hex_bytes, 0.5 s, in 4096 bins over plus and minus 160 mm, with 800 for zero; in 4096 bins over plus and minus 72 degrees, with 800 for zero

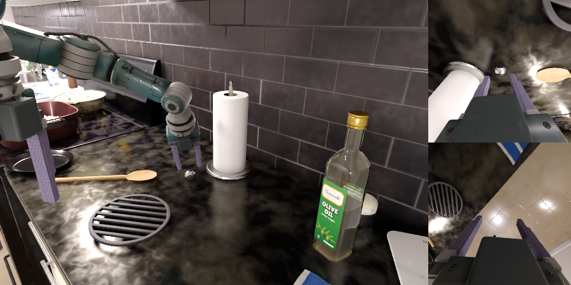R -219 206 274, 0 100 0, -16 0 -99, 80. L -72 379 734, 6 92 38, -98 11 -13, 45. Camera 436, 0 39 92, 100 0 0

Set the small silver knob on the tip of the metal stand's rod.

80080080080080080000083581287B80680382E700
